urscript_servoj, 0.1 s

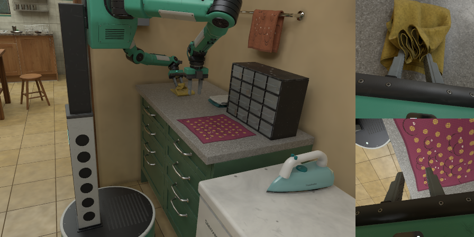R joints 91 51 -124 126 -111 63 -6, 414 -233 1100, 0 0 -100, 100 -7 0, 40. L joints 30 20 14 46 52 -99 -114, 608 393 951, 1 -72 -70, -100 0 -1, 35. Torso joints 934. Base. Camera -186 -1394 1485, 38 85 -38, 92 -39 5
servoj([1.5796, 0.8890, -2.1720, 2.1936, -1.9405, 1.0973, -0.1125]) # right
rq_move(162) # right
servoj([0.5247, 0.3500, 0.2430, 0.7991, 0.9007, -1.7342, -1.9927]) # left
rq_move(174) # left
set_torso([0.934])
set_base([0.000, 0.000, 0.0000])

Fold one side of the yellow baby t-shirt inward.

servoj([0.5259, 0.3517, 0.2436, 0.7980, 0.9017, -1.7363, -1.9930]) # left
rq_move(160) # left
set_base([0.000, 0.000, -0.0001])
